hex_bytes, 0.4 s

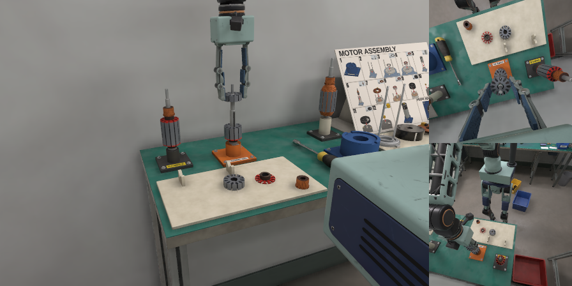R 42 174 778, 0 100 0, -94 0 -33, 49. Base. Camera 362, -1 38 92, 100 4 0

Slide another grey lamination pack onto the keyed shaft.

802800989800800800B7D800800800
